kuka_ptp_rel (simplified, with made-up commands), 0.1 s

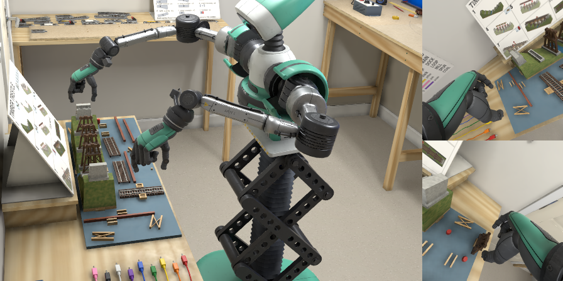R joints 100 63 -100 83 77 -49 27, 619 -370 110, 0 1 -100, 100 -1 0, 41, tips 15 9 124, 15 85 125, 6 44 74, -10 40 66, -21 39 60. L joints 109 80 -94 114 75 -68 37, 505 332 202, -1 0 -100, -100 0 1, 39, tips 15 -10 125, 15 -83 125, 6 -44 74, -10 -40 66, -21 -39 60. Torso joints 272. Base. Camera 777 1657 981, -28 -84 -46, -96 29 6

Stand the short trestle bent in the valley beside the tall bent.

R: PTP_REL {A1 -0.55, A2 -0.11, A3 -0.08, A4 -0.15, A5 -0.28, A6 0.57, A7 0.19}
R: GRIP(40.9)
L: GRIP(39.0)
